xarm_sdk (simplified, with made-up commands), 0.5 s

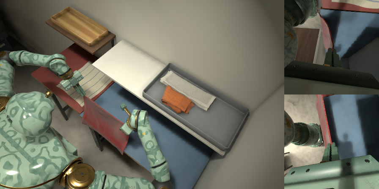R 420 -194 983, 3 39 -92, 100 0 3, 3. L 421 116 981, 1 -60 -80, 98 -13 12, 3. Base. Camera 96 -479 1960, 45 29 -84, 60 -80 5
right.set_servo_cartesian([420.3, -194.0, 983.4, 178.1, -22.8, 90.7])
right.set_gripper_position(22)
left.set_servo_cartesian([420.9, 115.6, 980.9, 171.7, 36.1, 77.4])
left.set_gripper_position(20)
base.move(0.0, 0.0, 0.0)

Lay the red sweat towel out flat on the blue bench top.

right.set_servo_cartesian([487.2, -197.5, 921.2, 155.1, -29.1, 102.5])
right.set_gripper_position(9)
left.set_servo_cartesian([488.5, 114.2, 920.8, 149.5, 30.2, 65.5])
left.set_gripper_position(0)
